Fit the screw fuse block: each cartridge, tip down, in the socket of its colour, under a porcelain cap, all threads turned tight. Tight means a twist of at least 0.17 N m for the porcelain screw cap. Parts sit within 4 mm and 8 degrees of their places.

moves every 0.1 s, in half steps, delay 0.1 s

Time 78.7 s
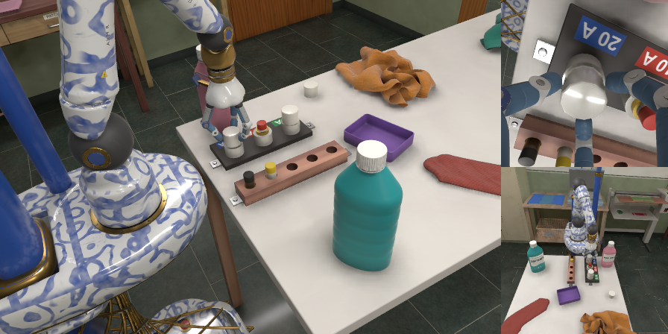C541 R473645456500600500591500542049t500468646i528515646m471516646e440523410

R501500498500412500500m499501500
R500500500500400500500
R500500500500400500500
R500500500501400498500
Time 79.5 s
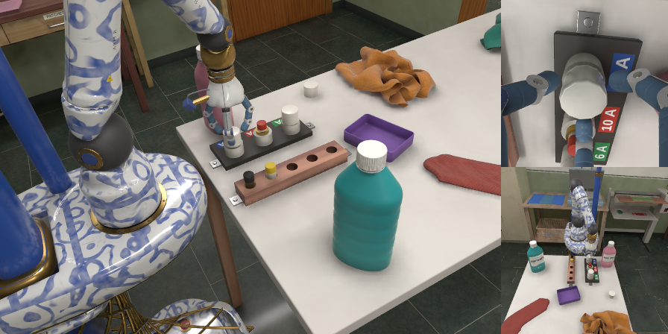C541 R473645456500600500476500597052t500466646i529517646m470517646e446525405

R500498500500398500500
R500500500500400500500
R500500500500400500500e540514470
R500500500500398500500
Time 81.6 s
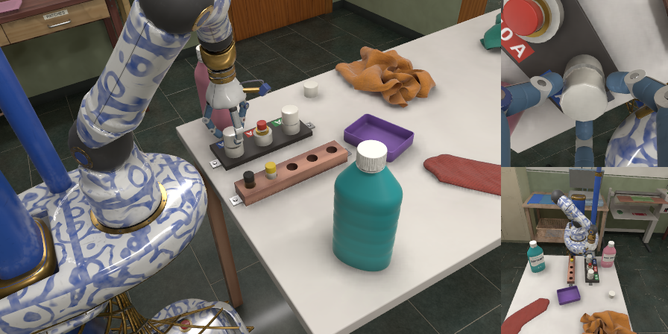C541 R473646455501600499442500418045t500470646i527515646m473515647e472540387

R500500500500502500500i497498501m500501500
R500500500500514500500t500501500i499500500m503499499
R500500500500534500500t500505498i494497498m508495497
R500500500500564500500t500509497i489494495m513491495
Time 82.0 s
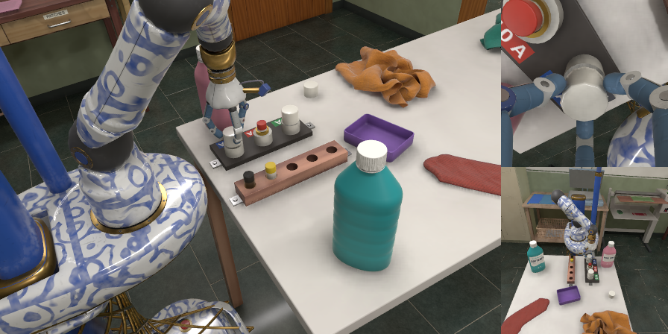C541 R473646456501600499437500423041t500472646i525514647m474516647e471539388

R500500500500590500500t500510496i487493494m514490494
R500500500500602500500i488494495
R500500500500602500500
R500500500500604500500
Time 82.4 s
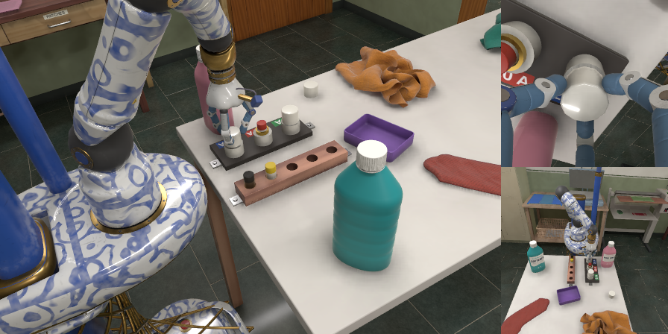C541 R473646455500600499403500476038t500473646i524513646m476515646e461531394

R500500500500606500500
R500500500500604500500
R500500500500604500500
R501500502500604500500
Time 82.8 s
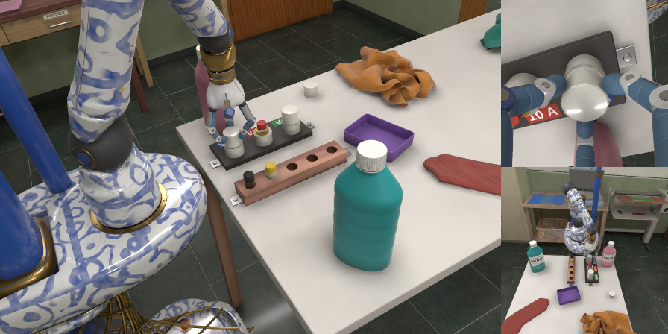C541 R473646455500600500414500551038t500473646i524513646m476515646e452526401

R501500502500602500500
R502500501500604500500i487496495m512490495
R502500501500604500500
R502500501500602500500
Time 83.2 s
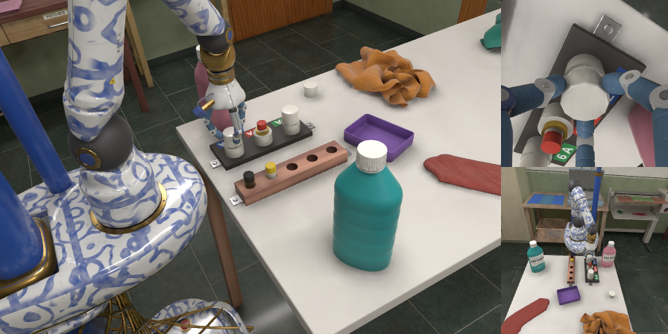C541 R473646455501600500473500596039t500473646i524512646m476515646e445524407

R502500501499602502500
R502500501499592502500
R502500501500580500500i485498495m510489495
R500500500500562500500
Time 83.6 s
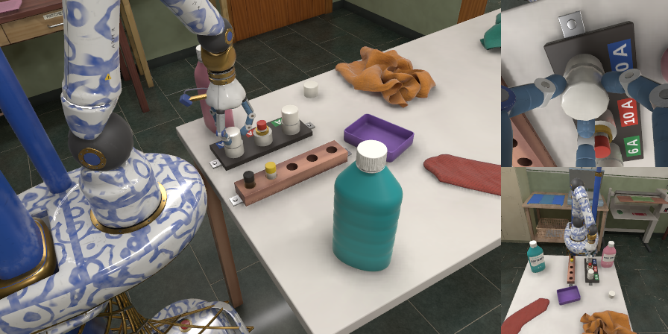C541 R473646455500600500542500591038t500473646i525511646m478515646e443524409

R500500500500546500500i484500495m507489496
R500500500500526500500
Ri484501495m505486496
hold
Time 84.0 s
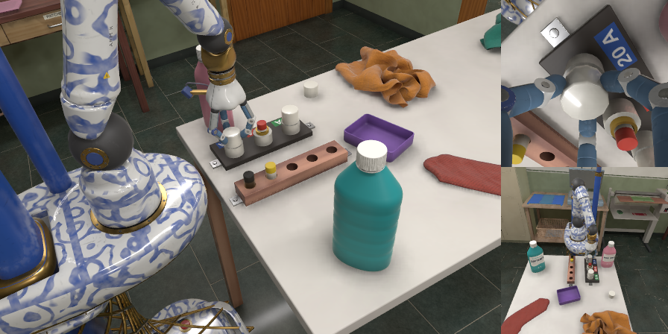C541 R473646455500600500565500576037t500473646i525510646m479516646e442524410

Ri483502495m505485496
R500498500t500507498i489498497m506493497
R500498500500496500500t500502499i496501499m501496499
R500496500500490500500t500499500i501500500m499500500
Rt500499500i501501500m499500500
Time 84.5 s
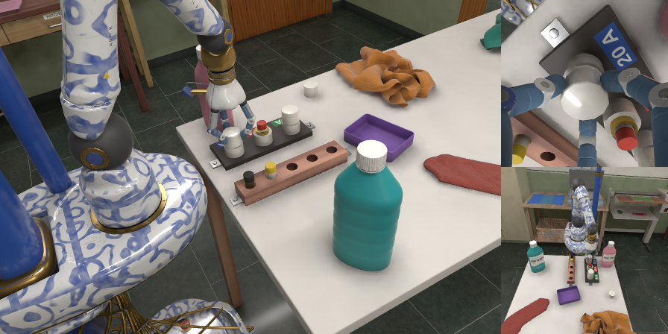C541 R473646455500600500563500578039t500472646i526510646m479516646e442523410

Rt500498500i501501500m499501500
R500498500t500498500i502501500m498501500
R500496500500500500500t500495500i504503500m494503500
R500480500500496500500i503504500m494501500
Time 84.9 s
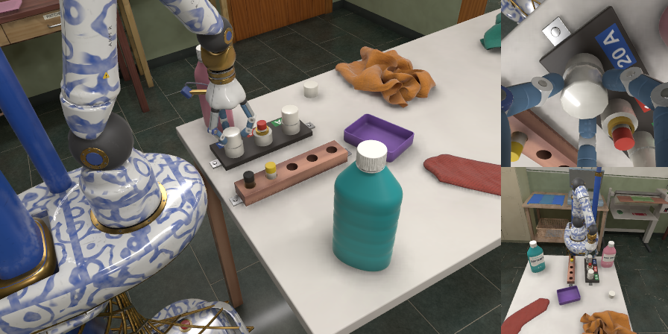C541 R473646455500600500561500579044t500469646i528511646m477517646e441523410

R502464501500490500500i502505500m494500500
R512452508501468498500
R528452519501444496500t500499500
R552466530505426491500i500502500e519504491
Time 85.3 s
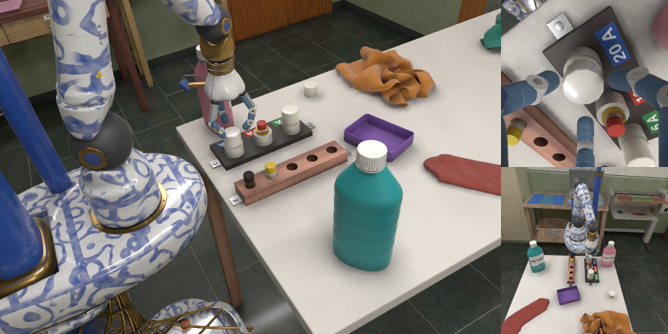C541 R475638457501600500547499588053t500466646i530516646m470518646e435522409

R565486540508416486500
R569498548510414480500
R563502554509416476500
R557504561506418473500
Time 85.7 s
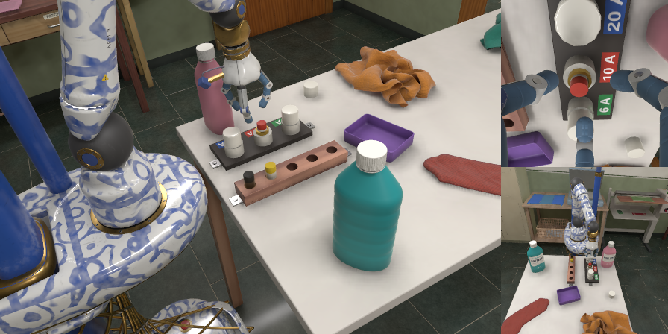C541 R488635466510599509489493599054t500465646i530518646m470518646e446524407

R556504566502416471500
R552504570500416473500
R552504572495418474500
R555504577494432477500
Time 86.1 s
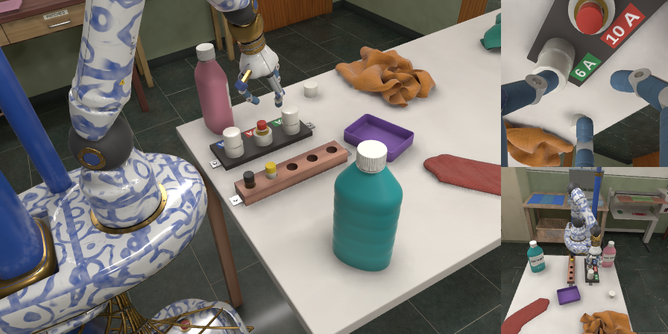C541 R500636480519596519432499574054t500465646i530518646m470518646e460530409

R556502585496450484500
R560502595495472494500
R564504600492490506500
R564506600485498514500
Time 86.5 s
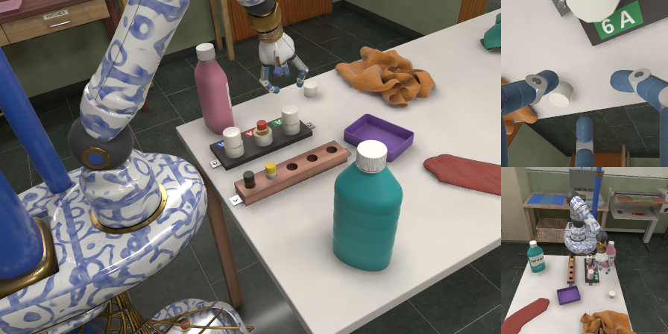C541 R513636499520596520413508549054t500465646i530518646m470518646e476544420

R560510593482500520500
R552520580480502519500
R541534566480502517500
R527540550483500514500
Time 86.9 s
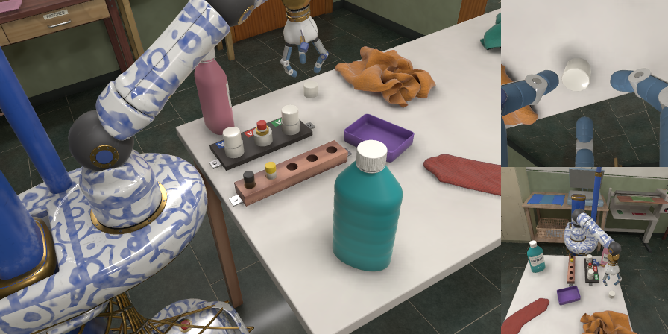C541 R525639516506600506412502548054t500465646i530518646m470518646e484568444

R514540529489500509500
R505534512
R501518502
R500506500
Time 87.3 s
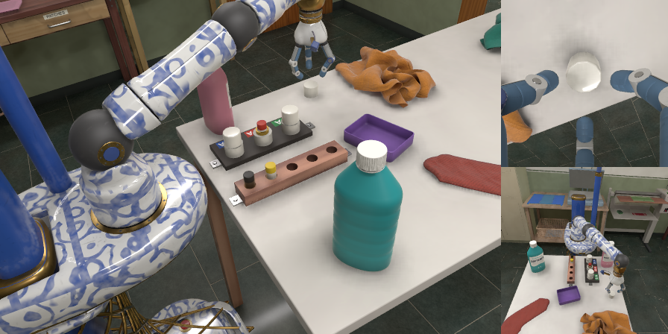C541 R528646521500600499412500548054t500465646i530518646m470518646e483580453

R499500502
hold
hold
R500514500
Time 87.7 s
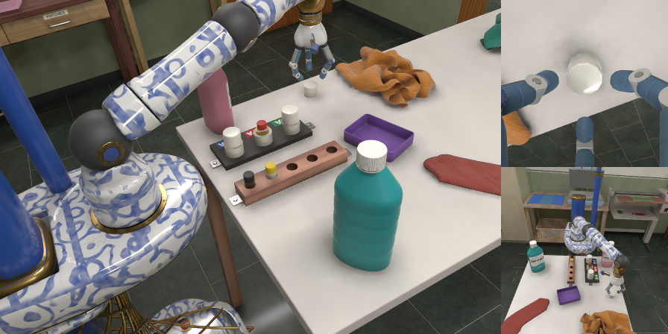C541 R528647521500600500412500548054t500465646i530518646m470518646e483580453

R500528500
R501536498
R501536498
R500530500
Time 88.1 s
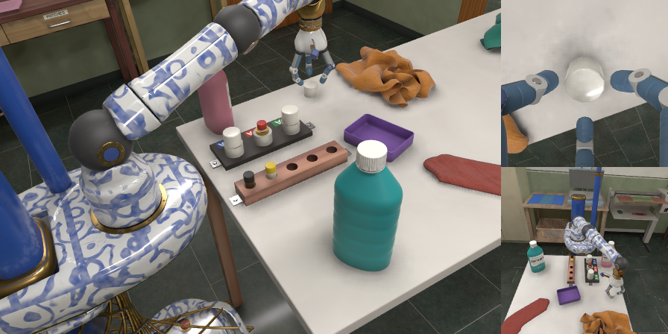C541 R528653521500600500412500548054t500465646i530518646m470518646e484582453

R500524500
R500512500
hold
hold
